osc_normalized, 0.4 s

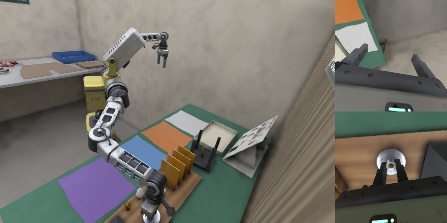R 83 -720 869, 0 0 -100, -80 -60 0, 23. L 453 190 1242, 0 0 -100, 0 100 0, 110. Base. Camera -99 -1059 1596, 41 76 -50, 91 -41 13

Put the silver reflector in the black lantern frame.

[0.070, 0.039, 0.473, 0.000, 0.000, 0.000, 0.69, 0.000, 0.000, 0.000, 0.000, 0.000, 0.000, -1.00, 0.000, 0.000, 0.000]
